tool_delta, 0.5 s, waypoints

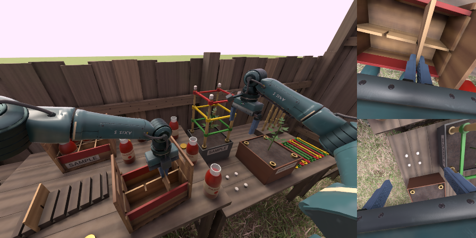R 291 300 468, 0 100 -1, -34 1 94, 110. L -58 425 303, 0 100 0, 88 0 47, 5. Base. Camera 564, 0 50 87, 100 0 0

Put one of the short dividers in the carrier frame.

R500500500 L500499553500500500495 B500500500
